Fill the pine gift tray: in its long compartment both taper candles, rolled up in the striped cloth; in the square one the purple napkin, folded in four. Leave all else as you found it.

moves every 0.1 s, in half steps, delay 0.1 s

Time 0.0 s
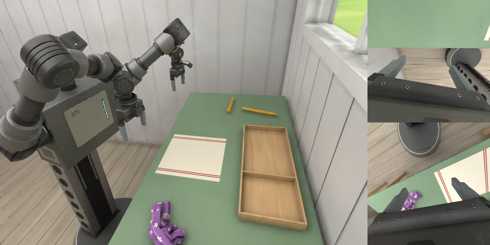C532 R439627443500600500545500589110e415535387 L481641587500600500454500411110e487548529

hold
R500496500 L500496500
R500488500e500488500 L500488500e500488500
R500474500e500474500 L500474500e500474500
R500462500e500460500 L499460498e500460500
R497452499e497454499 L499452498e499454498
R499444498e495450498 L500444500e496450497
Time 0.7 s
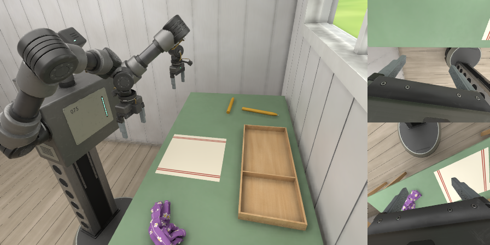C532 R440622443500600500545500589110e415530387 L481636587500600500454500411110e486544529

R500448500e497452499 L500448500e497452499
R500452500e498454501 L500450500e497452499
R500458500e500456500 L500458500e500456500
R500456500e500456500 L500456500e500456500
R500456500e500456500 L498456501e500456500
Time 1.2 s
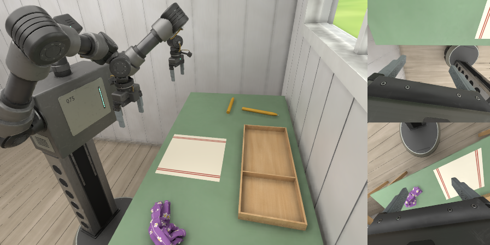C532 R439610443500600500545500589110e414518387 L481624587500600500454500411110e486532528

R499456498e502456499 L498456501e500456500
R499456498e502456499 L500456500e501456502
R500456500e502456499 L499456498e503456501
R500454500e500454500 L500454500e502454499
R500454500e500454500 L500454500e500454500
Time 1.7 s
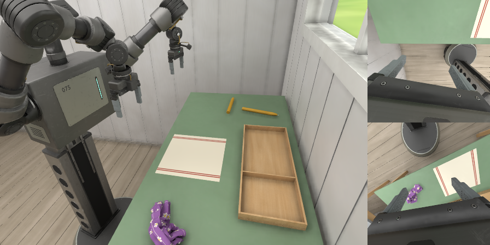C532 R439599443500600500545500589110e414507387 L481613587500600500454500411110e486521528

R497454499e500454500 L500454500e500454500
R498454501e500454500 L499454498e500456500
R500456500e500456500 L499456498e500456500
R500464500e503460501 L500462500e503460501
R499476498e507468501 L500474500e504470504
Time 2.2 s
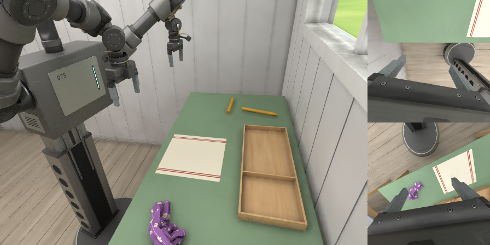C532 R439587443500600500545500589110e414496387 L481601587500600500454500411110e486509528

R500488500
hold
hold
hold
hold
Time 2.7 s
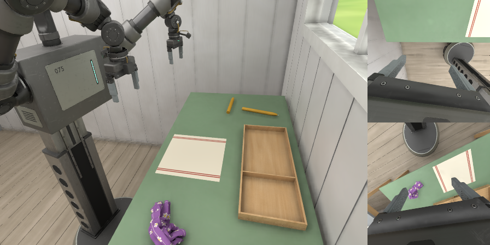C532 R440584443500600500545500589110e415492387 L481598587500600500454500411110e487506529

hold
B500500505
B500500514
B500500527
L497500504 B500500538
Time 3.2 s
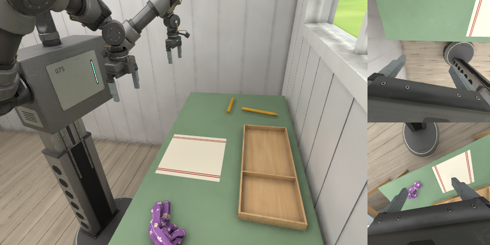C532 R440584444500600500543500590110e416492388 L478598589500600500456500410110e486505531

B500500549
L496500504 B500500557
R499498503 B500500564
B500500571
B500500576
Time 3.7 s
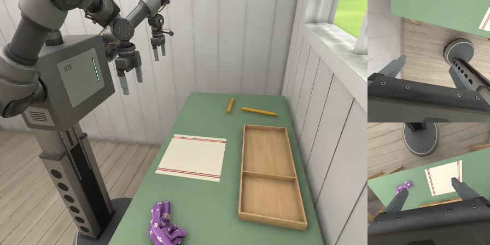C532 R443584460500600500525500597110e430492399 L451598610500600500475500403110e472505552

L498498501 B500500581
B500500581
B500500582
B500500581
B500500578
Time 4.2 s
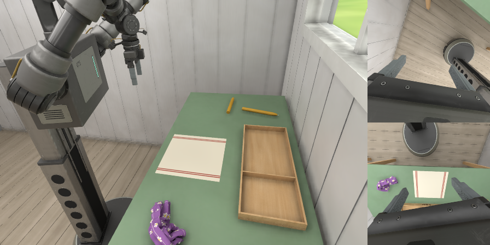C532 R442584483500600500495500600110e447492420 L406598629500600500504500400110e444505579

B500500571
B500500566
B500500558
B500500550
B500500540
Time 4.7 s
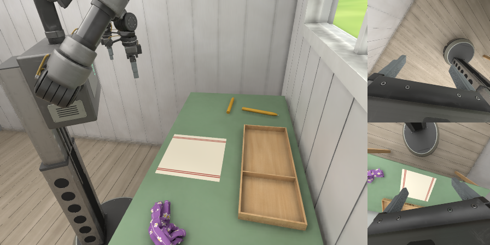C532 R436584502500600500471500596110e456492442 L366598634500600500528500404110e413505595

R501500497 L504500498 B500500528
B500500517
R503500496 L505498497 B502500506
B510500500
B524500499
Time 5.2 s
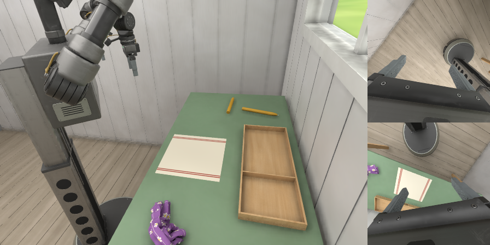C532 R434584507500600500464500593110e458492451 L354598634500600500535500406110e401505599

B540500499
B551500500
B558500500
B560500499
B557500499
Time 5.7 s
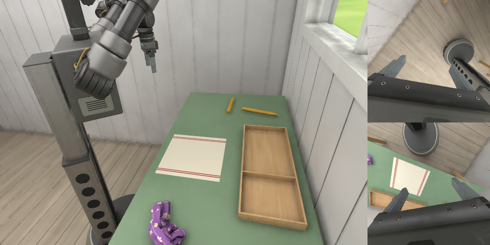C532 R457584515500600500465500594110e478492458 L378598642500600500535500406110e421505606

B549500500
L494498496 B537500500
B523500500
B509500498
B501500490
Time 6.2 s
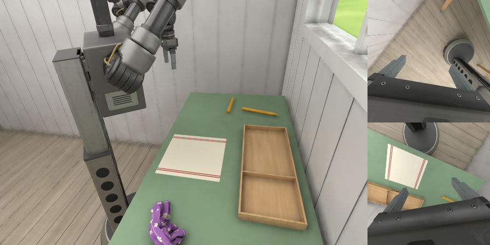C532 R476584522500600500465500594110e499492466 L397598650500600500535500406110e443505614

B499500477
R497498495 L498498496 B499500463
L511498499 B499500450
B500500439
B501500432
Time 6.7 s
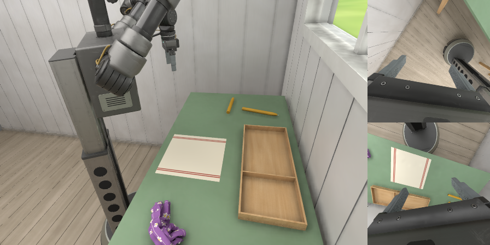C532 R479584513500600500476500597110e497492457 L416598649500600500523500403110e455505610

R498500496 L501498497 B500500426
R496498496 L498498496 B500500423
B500500422
B500500425
B500500428
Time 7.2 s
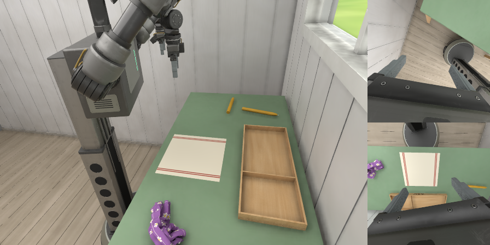C532 R484584492500600500503500600110e487492433 L461598640500600500496500400110e488505592

B500500435
B500500446
L496500500 B500500457
L495500503 B500500470
R499500503 B500500484
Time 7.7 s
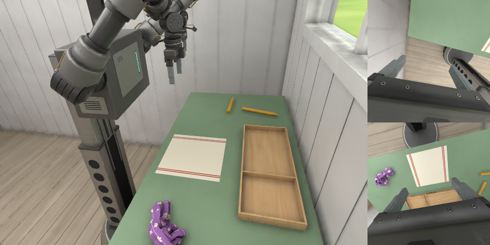C532 R484584475500600500524500597110e474492417 L492598625500600500476500403110e510505571

R500500504 L496500506
L497500504
hold
L499500498
hold
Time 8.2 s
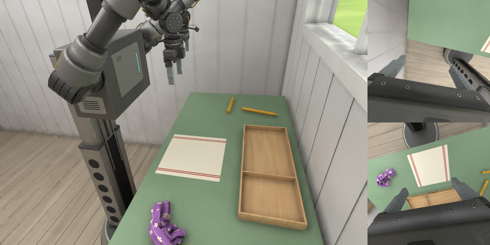C532 R484584475500600500525500597110e472492415 L494598625500600500474500403110e512505569

hold
hold
hold
hold
hold
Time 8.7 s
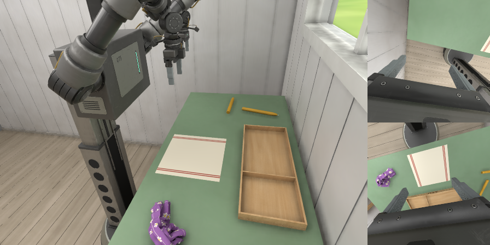C532 R484584475500600500525500597110e472492415 L493598624500600500474500403110e512505569

L496500502501502502500
L493500504502502504500
L490500507504504504500
L488498511505506506500
L483498515507508510500
L480498517506508512500e519522493
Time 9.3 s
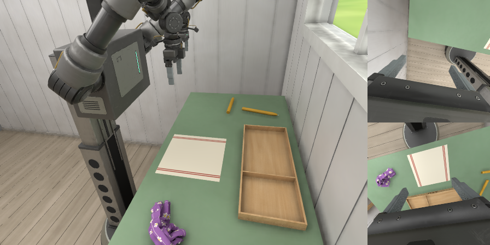C532 R484584475500600500525500597110e472492415 L492598626497600502472501404110e513507568

L478496518507510514500e523530493
L474494520508512516500e524532490
L471494523512514519500e525534487
L468492525513514521500e526538489
L467488528512516523500e528544488
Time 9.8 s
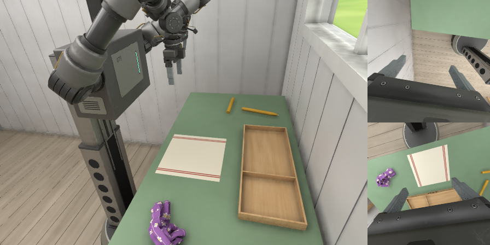C532 R484584475500600500525500597110e472492415 L486597631485598510463504407110e518514566

L465484529511518526500e527548491
L464480531512518528500e528552488
L463476532511520530500e529558487
L463470532511522535500e529564486
L465466533510524538500e527568486
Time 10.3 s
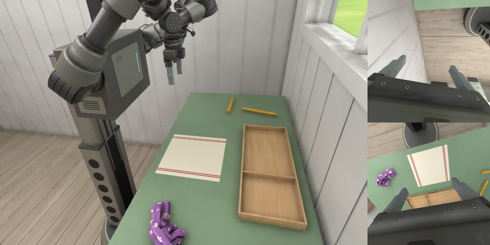C532 R484584475500600500525500597110e472492415 L478594638469592522450504414110e525526564

L467460532511524539500e526572485
L469454531510524542500e524576486
L473448531509524545500e522584486
L479444529506526548500e519590488
L485440528507526553500e513594487
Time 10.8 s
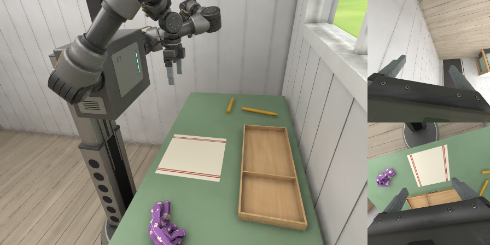C532 R484584475500600500525500597110e472492415 L470583647445573540433489427110e531543561

L492436524506526555500e508596485
L499432521505524558500e504604491
L508428516502524562500e497608495
L518428513501522564500e490612494
L530428510501520569500e483614493
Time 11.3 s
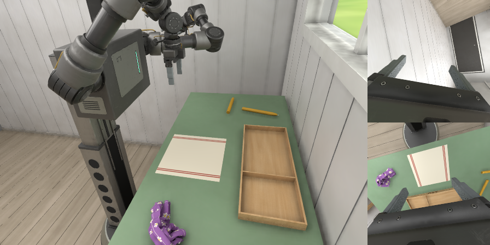C532 R484584475500600500525500597110e472492415 L468568652429543555430462440110e532568558

L540430504500518572500e475616495
L553434498497516573500e467614497
L563440491496514576500e459616498
L573448485498512580500e449616501
L582458481499508581500e439616504
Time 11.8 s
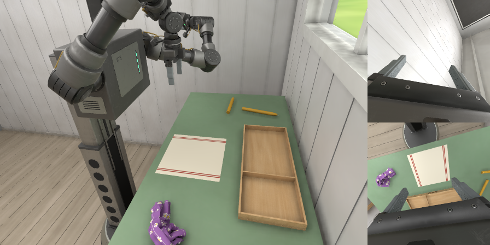C532 R484584475500600500525500597110e472492415 L478551653426499568456425451110e526595557

L590472475500506583500e431614506
L598486468500502585500e421610508
L606500462501500587500e411606509
L610516456504496588500e403598513
L610536451506494587500e395592513
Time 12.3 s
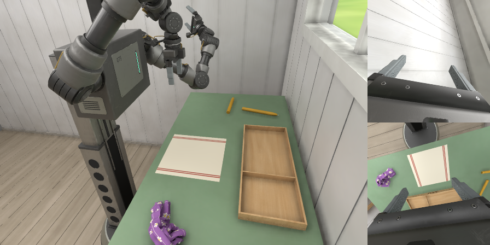C532 R484584475500600500525500597110e472492415 L500544647448453571514413452110e508623558

L608556448508492588500e387584517
L603574446511490588500e379576518
L596594442514488589500e371568520
L586612441518486589500
L576630437522486588500
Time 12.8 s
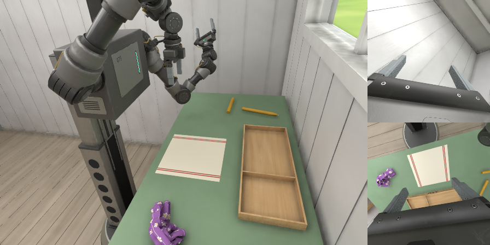C532 R484584475500600500525500597110e472492415 L527556634492424565572451451110e480643562

L560648436525488588500
L544664435526488588500
L521672435532490585500
L509686428538492588500
L517706402551502595500
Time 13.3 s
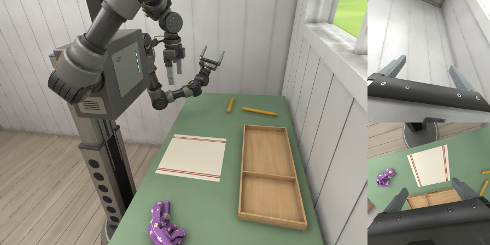C532 R484584475500600500525500597110e472492415 L542596616549428549586532460110e445651567

L565702346565528593500
L622650297573554573500
L654584285572568549500
L653534306566570529500
L630514345565564523500
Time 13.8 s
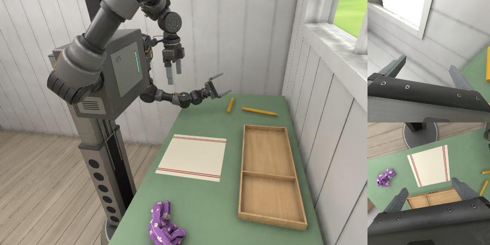C532 R484584475501600500525500597110e472492415 L561637577592462497537591483110e435644585

L604512382568556519500
L580518424571548520500
L563528461570544523500e620388578
L549538495565538527500e607382569
L532544515555530533500e589392551
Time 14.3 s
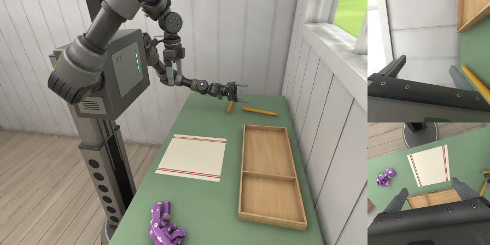C532 R484584475500600500525500597110e472492415 L585644550582498443520595525110e468625604

L518550518542522539500e573410530
L500554509529516544500e564426515
L489556496518510549500e557442502
L482554487510506551500e553456493
L478552482507502553500e552462487
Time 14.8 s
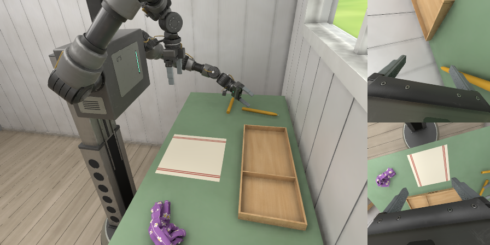C532 R484584475500600500525500597110e472492415 L588656552565539435501585552110e486605611

L472550485508498552500e548464485
L472542494509494549500e546464484
L473536505512492546500e543464483
L474530515513490543500e541462484
L475524526516486541500e536462486
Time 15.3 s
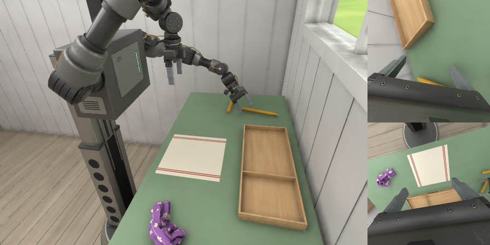C532 R484584475500600500525500597110e472492415 L582669550540569440462572558110e497596607

L475518535519484537500e532462488
L477512543520484535500e529462487
L478504549521482532500e528460488
L481500550521482528500e524462490
L482496554522480525500e521464492
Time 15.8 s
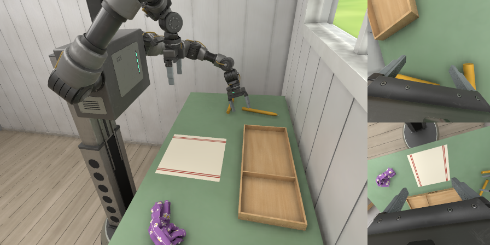C532 R484584475500600500525500597110e472492415 L576674559523587457435547560110e505587604

L481492556521480523500e519464493
L484486557520480521500e514464493
L484484557521480519500e512466494
L486482556520480517500e512470494
L487482554518480513500e512472496
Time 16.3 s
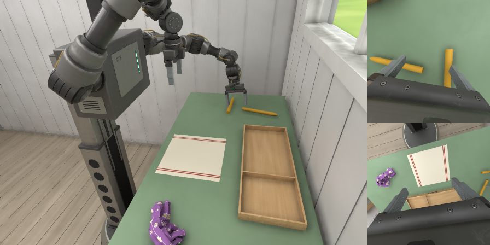C532 R484584475500600500525500597110e472492415 L572671574511596476418523553110e510578603

L488480551517482512500e512474496
L488480547516484510500e510474497
L488480542515484508500e506478499
L490482539513486507500e504480498
L490484534513488507500e504482496
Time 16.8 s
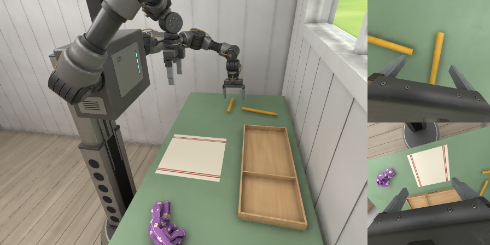C532 R484584475500600500525500597110e472492415 L569667586504599491410508542110e511572602

L494486528510490506500
L493488522509492504500
L496490518505494502500
L495492512504494503500
L497494508
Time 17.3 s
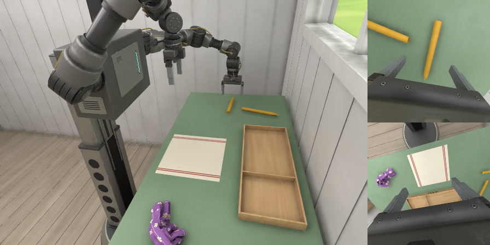C532 R484584475500600500525500597110e472492415 L567663593501600499406501535110e512569602

hold
L500500500
hold
hold
L500502500500500500494
L499510498
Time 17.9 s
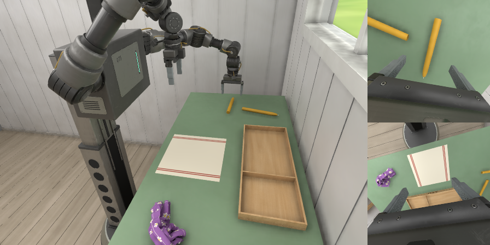C532 R484584475500600500525500597110e472492415 L567663594500600500406500533110e512568602

L497522499500500500494
L496544500502500499494
L496562502
L496568500500500500494
L497566499
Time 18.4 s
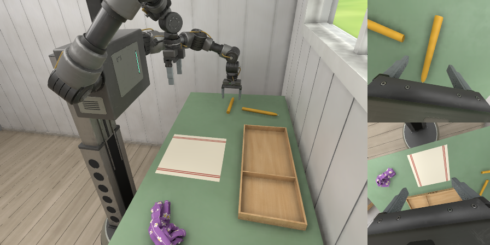C532 R484584475500600500525500597110e472492415 L566672594500600500406500533093e513573600

L498556501499500498494
L500546500
L500532500502500499494
L499520498
L499508498500502500494
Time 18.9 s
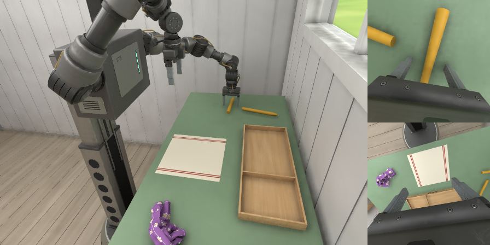C532 R484584475500600500525500597110e472492415 L566684594500600500406500533080e514581596

L498502501
L501498502500500500494
hold
L500500500500500500494
L499500498
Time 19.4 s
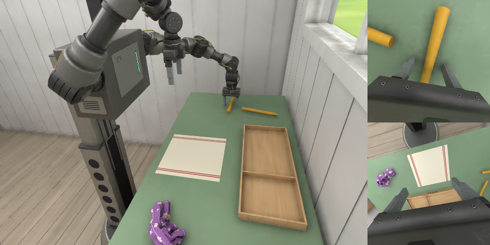C532 R484584475500600500525500597110e472492415 L566685594500600500406500533063e514582595

L499500498500500500494
hold
L500498500500500500494
hold
L500500500500500500494
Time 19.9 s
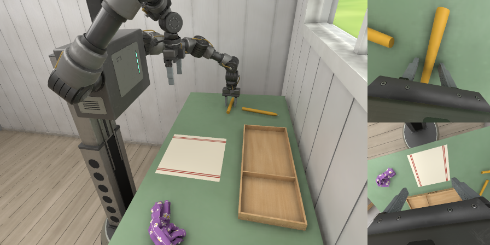C532 R484584475500600500525500597110e472492415 L566685594500600500406500534050e514582595

hold
L500500500500500500494
hold
L500498500500500500494
hold
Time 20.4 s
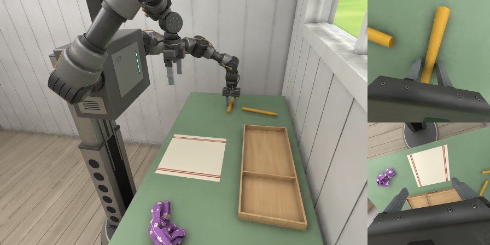C532 R484584475500600500525500597110e472492415 L566685594500600500406500534033e514582595

L499500498500500500494
hold
L500500500500500500494
hold
L500498500500500500494
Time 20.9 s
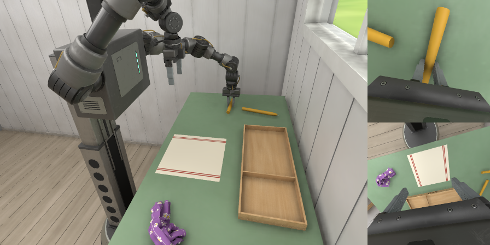C532 R484584475500600500525500597110e472492415 L566685594500600500406500534022e515582595

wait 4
L497484499
L497466499e495470516
R499500498500502500500 L499438498
R497502495500504500495 L499422494
R497508486500516500500 L493424481
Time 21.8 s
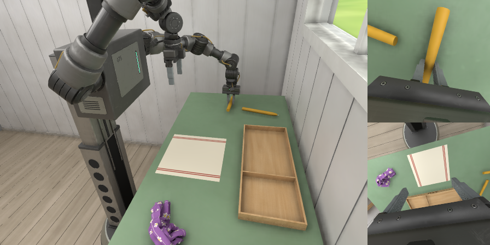C532 R484584475500600500526500597110e472492415 L566679594500600500406500534022e514577598

R498516474500528500500 L485446465500500500500
R499522462500542500500 L478472448500498500500
R500526455500550500492 L476488436
R498530452500556500500 L472498431
R498530452500556500500 L472500431
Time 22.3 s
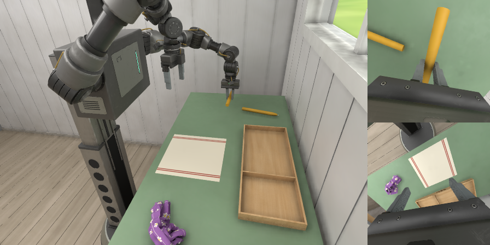C532 R484588468500600500550500586097e475495409 L562667585501600500406500533022e511570603

R496530453500558500500 L472500431500498500500
R496530453500558500492 L471500429
R497530450500558500500e505516462 L471498429
R497530450500556500500 L472500431
R497530450500556500500 L472500431498498501500e520502477
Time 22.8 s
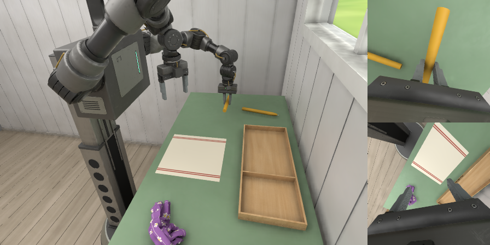C532 R483595458500600500583500556089e478500399 L556668569501600501405501532022e512572601

R496530453500556500493 L472500431e522498473
R498530452498556501500 L472498431e519502475
R498530452498556501500 L472498431
R498530452499556498500 L472500431501498502500
R497530454499558498492 L472500431
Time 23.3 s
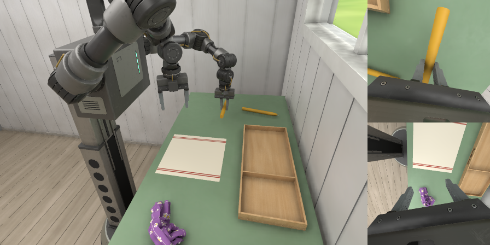C532 R483603445500600500599500511082e479505389 L549668552501600500405501531022e516572595

R496530453500558500500 L471500429
R498530452500556500500e495520460 L472498431
R498530452500556500500e494518461 L472498431e525500456
R498530452500558500492 L472500431500498500500e528490450
R496530453500556500500 L472502431e528490445
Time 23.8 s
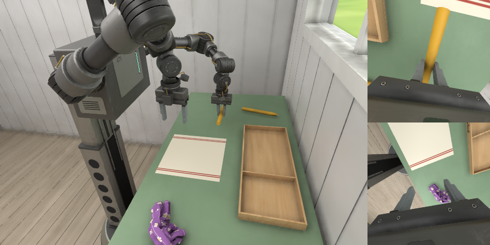C532 R482610434500600500593500463074e478511379 L542668535500600500405500530022e522575585

R497530450500556500500 L472502431
R498530452500556500500 L471502429
R498530452500556500492 L472504431498498501500e521504440
R496530453498556501500 L472504431e521498435
R496530453497558499500 L472502431
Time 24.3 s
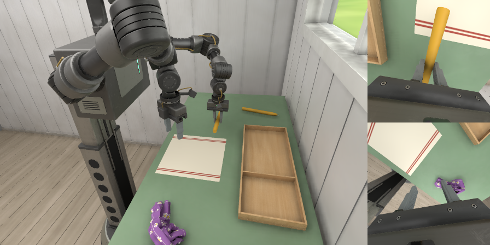C532 R482619421500600500560500420058e476517368 L534668517500600501404500529022e528575571

R498530452499558498500 L471502429500500500500e519492427
R498530452500556500492 L472502431500498500500e517492427
R498530452500556500500 L473502433e512498427
R496530453500556500500 L473502433500498500500e507510429
R497530454500556500500 L473504433e504512428
